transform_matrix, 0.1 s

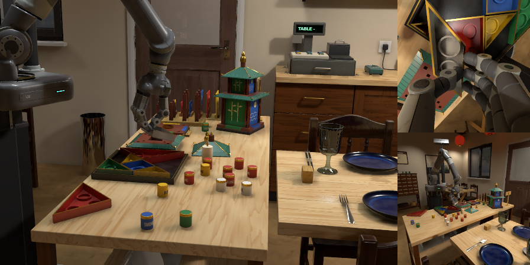R 369 290 120, -9 -16 -98, -47 -87 18, 0, tips 0 -12 175, 30 8 177, 0 8 177, -30 7 177. Base. Camera 1417 -949 515, -54 80 -25, 83 56 2
matrix: 0.880 -0.466 -0.085 0.369 -0.474 -0.865 -0.162 0.290 0.002 0.183 -0.983 0.120; gripper: 0.000; thumb: 0.000 -0.012 0.175; index: 0.030 0.008 0.177; middle: 0.000 0.008 0.177; ring: -0.030 0.007 0.177
base: 0.000 0.000 0.000

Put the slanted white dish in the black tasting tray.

matrix: 0.728 -0.675 -0.124 0.343 -0.686 -0.717 -0.126 0.246 -0.003 0.177 -0.984 0.120; thumb: 0.000 0.014 0.161; index: 0.030 -0.005 0.171; middle: 0.000 -0.003 0.172; ring: -0.030 -0.005 0.172
